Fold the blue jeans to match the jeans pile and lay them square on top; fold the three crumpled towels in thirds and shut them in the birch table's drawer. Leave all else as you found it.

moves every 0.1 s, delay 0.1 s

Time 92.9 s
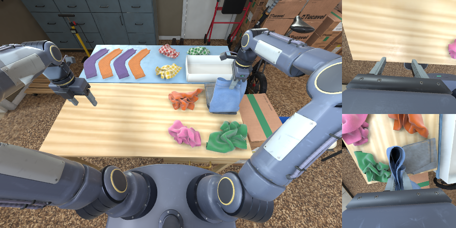C558 R575625370500600500516500599018e584547294 L409617337501600500600500496072e419534262

R500514508500499500500
R500512510500498500500
R501511513
R501509516500499500500
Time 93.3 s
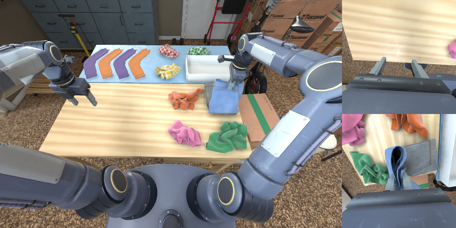C558 R575631373500600500515500599018e584550298 L409617337500600500600500496072e419534262

R501509519500498500500
R501509520
R501510519501498500500
R501510517
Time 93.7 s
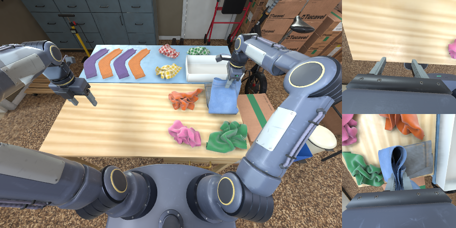C558 R576636382500600499513501599018e583557306 L409617337500600500600500496072e419534262

R501511517501499500500
R501511517500498500500
R501511516
R501511514
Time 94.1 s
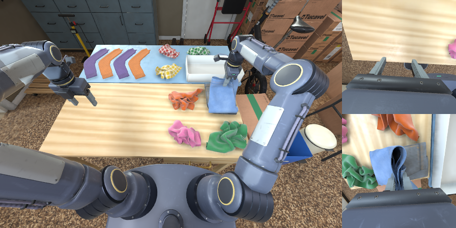C558 R576641390499600500510500599018e582564314 L409617336500600500600500496072e419534262

R502510512501499499500
R502509511
R501505506500499500500
R500501501500499500500
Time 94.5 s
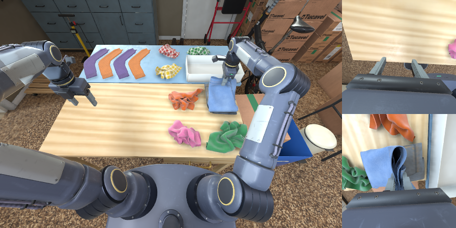C558 R577645395500600500509500600018e580571319 L409617336500600500600500496072e419534262

hold
hold
hold
R500503503500499500500
